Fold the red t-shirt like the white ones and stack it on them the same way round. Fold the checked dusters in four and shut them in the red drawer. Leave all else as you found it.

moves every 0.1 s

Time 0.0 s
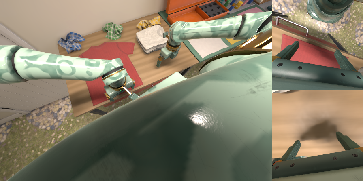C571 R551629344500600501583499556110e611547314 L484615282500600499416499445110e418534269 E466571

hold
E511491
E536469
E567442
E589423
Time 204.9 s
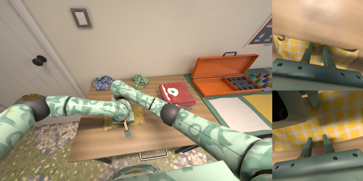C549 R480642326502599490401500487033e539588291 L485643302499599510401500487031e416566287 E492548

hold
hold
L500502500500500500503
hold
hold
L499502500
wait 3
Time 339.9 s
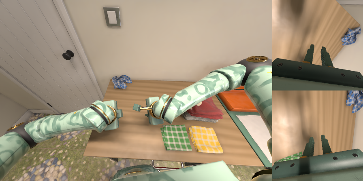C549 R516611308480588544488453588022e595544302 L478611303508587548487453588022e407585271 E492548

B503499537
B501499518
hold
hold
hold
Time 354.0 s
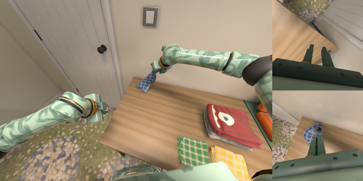C549 R535595377484583553597503524002e599542302 L463605307517586548477456587025e389580260 E492548

R492469484499503500500 L490495503500500496500
R492470484498503501500 L490495503500500496500
R491470484498503501500 L490495503499500497500
R490471484498503501500e496480501 L491494503499500497503
R488471484498504500500e494478501 L491494503500501496500
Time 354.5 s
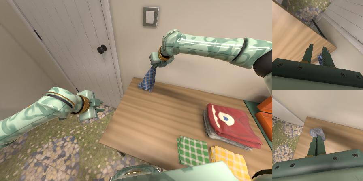C549 R530580368485584552598506518002e599533301 L458602309522585547474459587028e384577255 E492548

R487471483498504500500e493479501 L491494502500501496500
R486471483498503500500e492480501 L491494502500500497500
R487473483498503501500 L492494503500500497500
R487474483498503501500 L492494503500500496500
R486474482498503501500 L492494503499500496500
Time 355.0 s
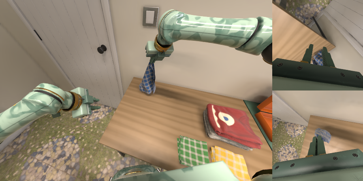C549 R523566360487586550599507512002e596523301 L454599311528584546472461588028e379574250 E492548

R485474482498503500500 L493495502499501496500
R485474481498503500500 L493494503500501497500
R485476480498503501500 L494495502500500497500
R485476480498503501500 L494495502500500497500
R485477479498504501500 L494495502500501496500
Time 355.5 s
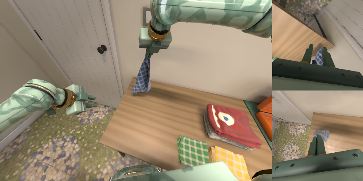C549 R515553350489587547599509507002e590512301 L450597313534582546471463588028e376572246 E492548

R484478478497504502500 L494495502499501497500
R483479478497503502500 L494495502499500497500
R483479478497503502500 L496495502500500497500
R483480477497503502500 L496496502500500497500
R483480477497503502500 L496496502500500497500
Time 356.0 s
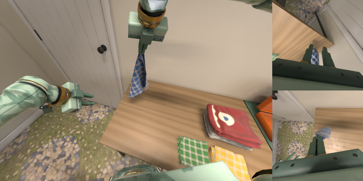C549 R506542338488589544599513500002e583501298 L448594314539581544469466589028e374570244 E492548

R482481477497503502500 L496496502500501497500
R482482476497503502500 L496495502500501497500
R482483476497503502500 L496495502
R482484476497503502500 L497496502500500498503
R485487481 L498497501500500497500
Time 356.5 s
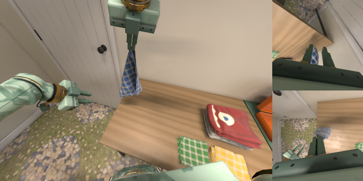C549 R497533326488591540599516494002e575492294 L446593315543579544468468589028e373569242 E492548

R489491486498501501500
R494495492 L500499500
L500499500500500500503
L500499500500500500503
hold
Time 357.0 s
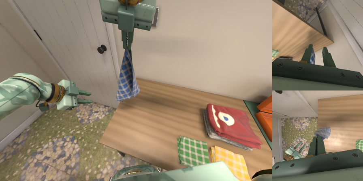C549 R494531323487591538598517494002e572489292 L446592315544579544468468589031e373568241 E492548

hold
hold
B500500498
B498499489
B496498474
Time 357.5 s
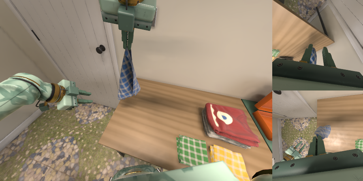C549 R494532323487592538598516494002e572489293 L446592315544578544468468589031e373568240 E492548

B494498458
B492497445
B490497435
B489496429
B489496428
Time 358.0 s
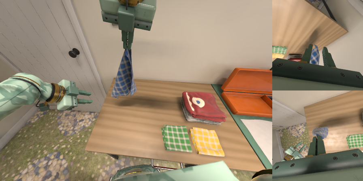C549 R494531323487591538598517494002e570489295 L446592315544579544468468589031e372568238 E492548

B489496431
B491497439
B493498450
B495498465
B497499482
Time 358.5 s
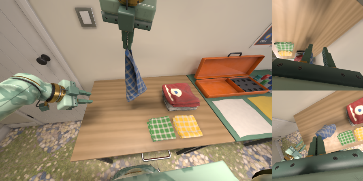C549 R494531323487591538598517494002e572489293 L446592315544579544468468589031e372568241 E492548

hold
hold
hold
hold
hold
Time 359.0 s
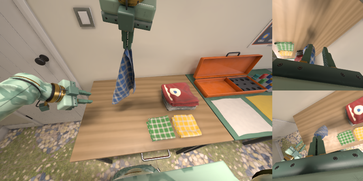C549 R494531323487591538598517494002e572489292 L446592315544579544468468589031e373568241 E492548

hold
hold
hold
hold
hold
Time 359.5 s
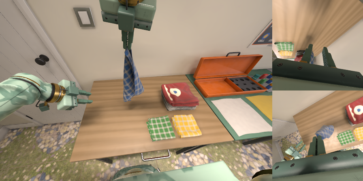C549 R494531323487591538598517494002e572489292 L446592315544579544468468589031e373568241 E492548

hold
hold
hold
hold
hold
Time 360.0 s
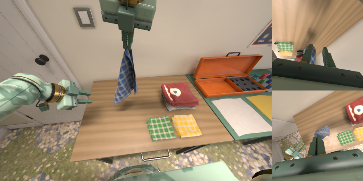C549 R494531323487591538598517494002e572489292 L446592315544579544468468589031e373568241 E492548

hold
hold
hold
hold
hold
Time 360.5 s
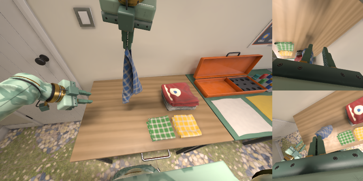C549 R494531323487591538598517494002e572489292 L446592315544579544468468589031e373568241 E492548

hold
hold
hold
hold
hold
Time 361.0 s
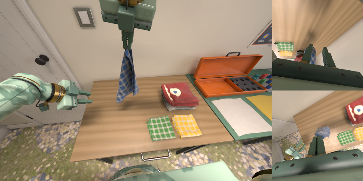C549 R494531323487591538598517494002e572489292 L446592315544579544468468589031e373568241 E492548

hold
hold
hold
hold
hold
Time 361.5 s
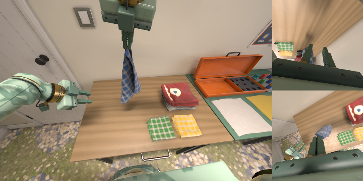C549 R494531323487591538598517494002e572489292 L446592315544579544468468589031e373568241 E492548

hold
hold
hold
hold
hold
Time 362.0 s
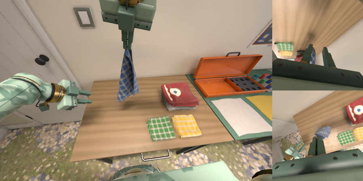C549 R494531323487591538598517494002e572489292 L446592315544579544468468589031e373568241 E492548

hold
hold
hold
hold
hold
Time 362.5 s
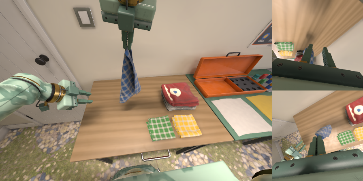C549 R494531323487591538598517494002e572489292 L446592315544579544468468589031e373568241 E492548

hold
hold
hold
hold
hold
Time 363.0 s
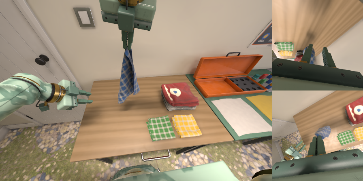C549 R494531323487591538598517494002e572489292 L446592315544579544468468589031e373568241 E492548

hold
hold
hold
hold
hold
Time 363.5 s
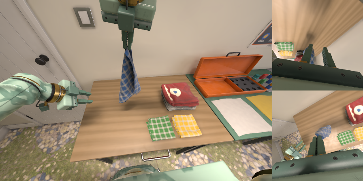C549 R494531323487591538598517494002e572489292 L446592315544579544468468589031e373568241 E492548

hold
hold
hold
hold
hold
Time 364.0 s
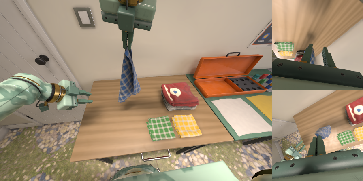C549 R494531323487591538598517494002e572489292 L446592315544579544468468589031e373568241 E492548

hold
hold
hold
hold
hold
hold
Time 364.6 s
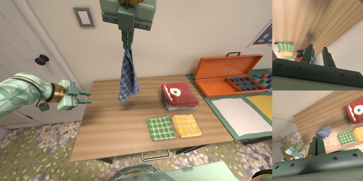C549 R494531323487591538598517494002e572489292 L446592315544579544468468589031e373568241 E492548

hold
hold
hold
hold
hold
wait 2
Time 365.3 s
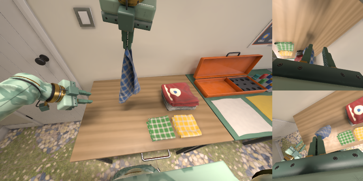C549 R494531323487591538598517494002e572489292 L446592315544579544468468589031e373568241 E492548

R500500500500501500500 L501499498500500498500
R500500500500502500500 L502498497499500497500
R500499500500503500500 L503497496498500495500
R500499501500503500500 L504496496497500493497
R500499501500504500500 L504496495497500492500
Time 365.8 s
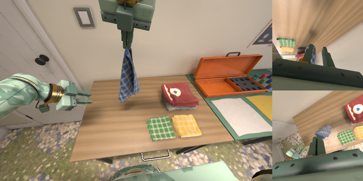C549 R494531324489592539598517490002e572489292 L447591314550576541465474590028e372568240 E492548

R500500501500504500500 L504495495497500492500
R500499501500504500500 L505496495498500492500
R500499501500504500500 L507496496498500492500
R500500501501504500500 L507496497497500492500
R500500501501504500500 L507496497497500492500
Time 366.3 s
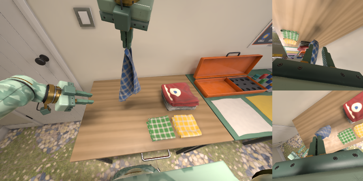C549 R494532325492591540597517483002e570487291 L450589312560570538462484591028e371568237 E492548

R500499501500504500500 L507496497497500492500
R500499501500504500500 L507495497497500492500
R500499500500504500500 L508496497498500492500
R500500501500504500500 L508496498498500492500
R500500501500504500500 L508496498497500492500
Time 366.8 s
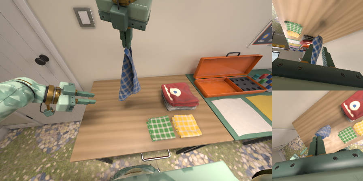C549 R494532325494591540596517476002e568486290 L454587311570562535460494591028e372570236 E492548

R500499501500504500500 L509496499497500492497
R500499501500504500500 L510496499499500492500
R500499501500505500500 L511495499500500492500
R500499501500505500500 L514494500502500493500
R500499501501506500500 L517494502503500493500
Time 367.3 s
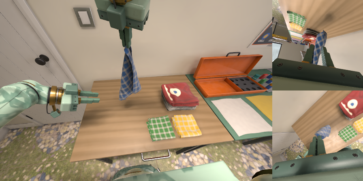C549 R494531326498592540593516468002e566485289 L460585311578552535460500591025e373573236 E492548

R500500502501505500500 L519495503503500493500
R500500501500505500500 L519496504503500494500
R500500501500504500500 L519496504503500494500
R500499501500504500500 L519496504502500494497
R500499501500504500500 L519496504502500495497
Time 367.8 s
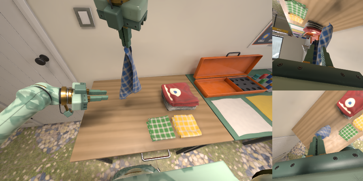C549 R494531327501591540590516460002e563484288 L470583313583542536460500592022e378580240 E492548

R500499501500504500500 L519496504502500496500
R500500501500503500500 L519497504502500496500
R501500501500503500500 L519497504502500496500
R501499500500504500500 L519497504502500495500
R500499500 L518497504502499496500
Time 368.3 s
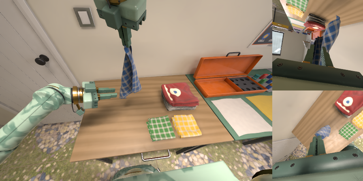C549 R494531328504592540587516454002e562483287 L480581315586534538460500592022e385586244 E492548

R499499500500502500500 L515498504502499497500
R500500500500502500500 L510497503502500497500
L505498501
hold
L501500499
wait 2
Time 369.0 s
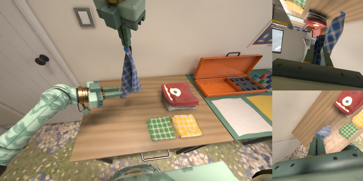C549 R494531328505592540587516453002e561483287 L483581316587531539460500591022e388589246 E492548

hold
hold
R501499500
hold
R501500499
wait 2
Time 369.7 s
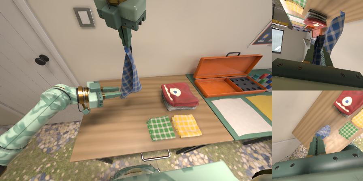C549 R494532328504592540587516453002e561483287 L483581316587531539460500591022e388589246 E492548

hold
hold
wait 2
L503501500e504504501
L506502501e507506503
L510503502e509506505
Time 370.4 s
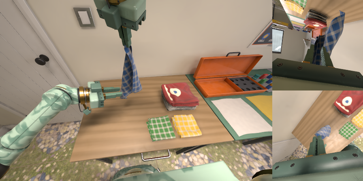C549 R494531328505592540587516453002e561483287 L485581316587531538460500592022e390590247 E492548

L513504502e510506506
L515504502e512506507
L514504503e512506507
L514504504
L514505504
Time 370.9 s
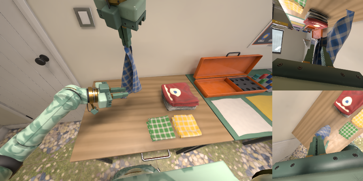C549 R494532328505592540587516453002e561483287 L492583318587531538460500592022e396594250 E492548

L513505504
L513505504500500500497
L514504505
L513504506
L511503505
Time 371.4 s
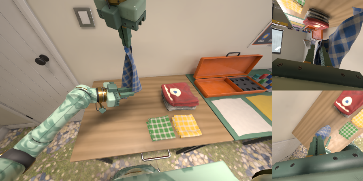C549 R494532328505592540587516453002e561483287 L499586321587530538460500592019e402596254 E492548

L507503503
L504501501
hold
hold
hold
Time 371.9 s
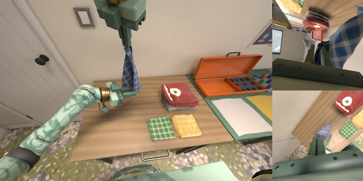C549 R494532328504592540587516453002e561483287 L501587322587531538460500592019e404597255 E492548

hold
hold
hold
hold
hold
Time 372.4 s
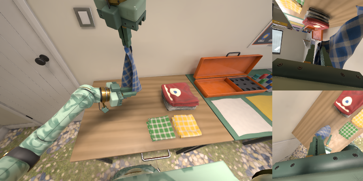C549 R494532328504592540587516453002e561483287 L501587322587531538460500592019e404597255 E492548

hold
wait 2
L499499499
L498499499500500500497
L497498498500500500497
hold
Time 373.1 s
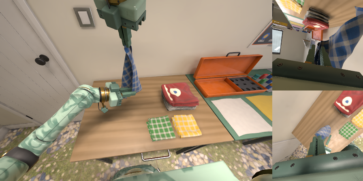C549 R494532328504592540587516453002e561483287 L500587322587531538460500591016e403597254 E492548

L499499499
hold
L500499499500500500494
hold
hold
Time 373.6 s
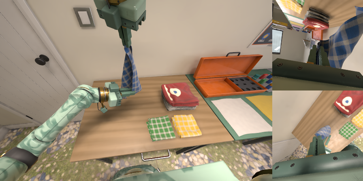C549 R494532328505592540587516453002e561483287 L500586321587531538460500591010e403597254 E492548

hold
L500500500500500500495
hold
L500500499500500500504
hold
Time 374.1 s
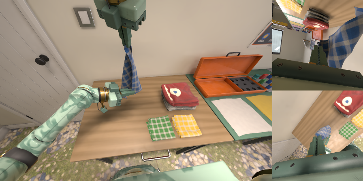C549 R494532328505592540587516453002e561483287 L500587321587531538460500591003e403597254 E492548

L500499499500500500495
L500499500
hold
hold
hold
hold
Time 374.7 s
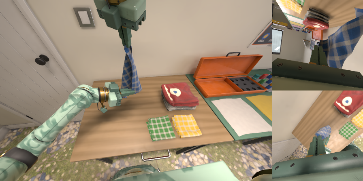C549 R494532328504592540587516453002e561483287 L500586321587531538460500591002e403596254 E492548

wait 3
R504500499500500501500 L496500498500500502500
R508500498499500501500 L491500496499500504500
R512501497497500502500 L485499493498501507500
R515503496496500503500 L481499491498502509500
R515505495496499503500 L479498490498503510500
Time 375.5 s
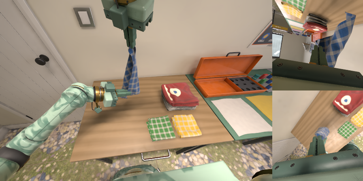C549 R498532327502593537586518453002e567483288 L494586319584539537461498592002e397592255 E492548

R515506493497499502500 L479497490498502511500
R514508492497499502500 L479496489498502511500
R513508492496500502500 L480495489497502511500e485480504
R511509492496500502500 L482495490497503511500
R510509492497500502500 L483494490497503511500
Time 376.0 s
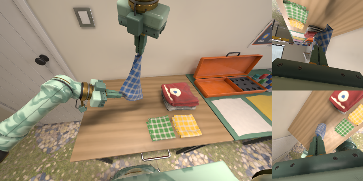C549 R505537323497595532586518453002e577486288 L483584314577556532465495594002e388581256 E492548

R509510491497499502500 L484493490497503511500
R509510491497499502500 L484493490498502511500
R509512491497499502500 L485493490498502511500
R508512491497500503500 L485492490497503511500
R507512490497500503500 L486491490497503512500
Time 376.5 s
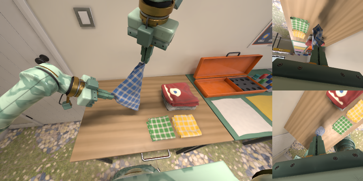C549 R510543319493596527586520453002e584489289 L475581309565571526470492595002e382570259 E492548

R506513490497500502500 L487491490497502512500
R505513490497499502500 L488491490498502511500
R504513490497499502500 L488491490498503511500
R503513489497499502500 L489491491497503511500
R503513489497500502500 L490490491497502511500
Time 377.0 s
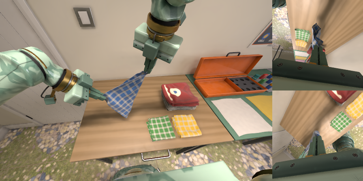C549 R512550314488597522586521453002e589493290 L468577304550584520476491597002e380558263 E492548

R502513489497500502500 L491491491497502511500
R502514489497499502500 L491491490497502511500
R502514489497499502500e506511505 L491490491497502511500
R501514489497500502500 L491489491498503511500
R501514488497500502500 L492490491498503511500
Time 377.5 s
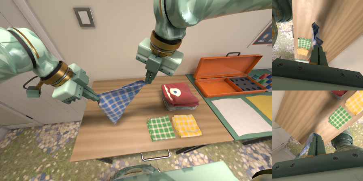C549 R513557308485597517585521453002e592498291 L463572299533593515482491598002e381546267 E492548

R500514488498499502500 L493490490497502511500
R499515488498499502500 L493489490497502511500
R499515489497499502500 L494489491497502511500
R499512491 L495491493498502509500
R499508493499500501500 L497493495499502507500
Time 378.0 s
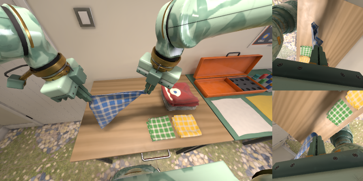C549 R512565303481597512585523453002e594501293 L460567295516598510487492599002e384534271 E492548

R500504496 L498496497499501504500
hold
R501500500
hold
hold
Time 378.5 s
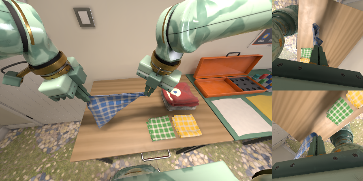C549 R512566302480597512585523453002e594502294 L459566294512599509488493599002e385531271 E492548

hold
hold
hold
hold
hold
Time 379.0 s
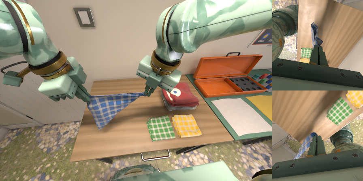C549 R512566302480597512585523453002e594502294 L459566294512599509488493599002e385531271 E492548

hold
L499500500501500497500
L500500500501500493500
L500501499501500489500
L500501499502501487500
